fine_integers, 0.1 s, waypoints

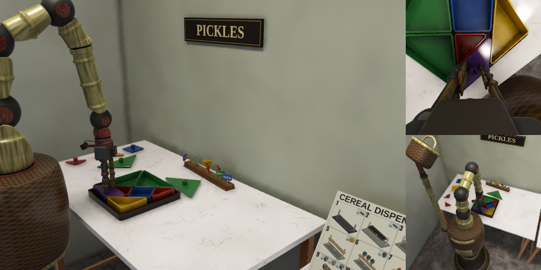R 362 -107 78, 1 0 -100, -86 -51 0, 37. Base. Camera -626 -1242 757, 79 53 -31, 56 -83 -1
36212,-10743,7766,-27255,15612,-138,3654,0,0,0

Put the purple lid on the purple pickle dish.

36249,-10777,8773,-27281,15532,-202,3653,64,31,-1
